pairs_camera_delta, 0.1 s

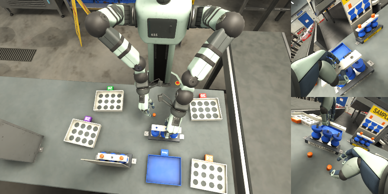R 31 73 895, 43 51 74, -34 85 -39, 21, tips 13 16 104, 13 62 106, 6 37 63, -9 33 56. L 92 150 790, -23 39 89, 10 -90 42, 13, tips 14 -21 90, 15 -55 91, 6 -37 56, -8 -35 50. Base. Camera 1771, -4 -43 -90

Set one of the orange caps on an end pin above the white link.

R: position x=+0 y=+2 z=+6 rotation rx=-0.2 ry=+0.1 rz=+0.0 grip=-1 thumb thumb_x=+0 thumb_y=-1 thumb_z=+0 index index_x=+0 index_y=+0 index_z=+0 middle middle_x=+0 middle_y=+0 middle_z=-1 ring ring_x=+0 ring_y=+0 ring_z=+0 | L: position x=-2 y=+5 z=+0 rotation rx=-0.2 ry=-0.1 rz=+0.0 grip=-3 thumb thumb_x=+0 thumb_y=-1 thumb_z=-1 index index_x=+1 index_y=+4 index_z=-1 middle middle_x=+0 middle_y=+0 middle_z=+0 ring ring_x=+0 ring_y=+0 ring_z=+0 | base forward=+0 left=+0 turn_left=+0.0
